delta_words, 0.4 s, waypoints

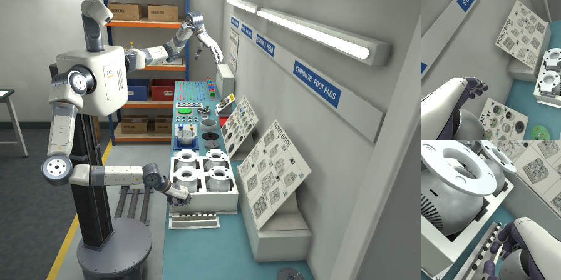R -96 847 985, 5 100 2, 96 -6 26, 4, tips 18 33 106, 18 61 108, 6 44 74, -10 40 66, -21 40 59. L -5 357 1564, 0 100 0, -81 0 59, 96, tips 15 21 118, 21 -114 119, 4 -115 121, -13 -115 117, -28 -113 96. Base. Camera 929, 2 47 88, 100 -4 0

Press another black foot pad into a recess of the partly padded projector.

R down 31 tipaway 0 close 1t500499500i500500500m500500500r500500500l500500500 L right 0t500500500i500499499m500499499r500501500l500500500 B500500500
